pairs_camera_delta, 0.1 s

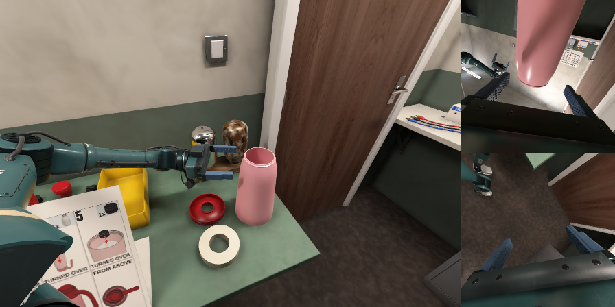R 507 103 213, -10 54 83, 4 -84 55, 110. L 1 23 574, 99 2 -11, 10 -60 79, 110. Base. Head 24 36. Camera 561, 0 -80 -59

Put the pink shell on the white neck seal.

R: position x=+0 y=+0 z=+0 | L: position x=+20 y=+2 z=-9 rotation rx=+0.0 ry=+0.1 rz=+0.0 | base forward=+0 left=+0 turn_left=+0.0
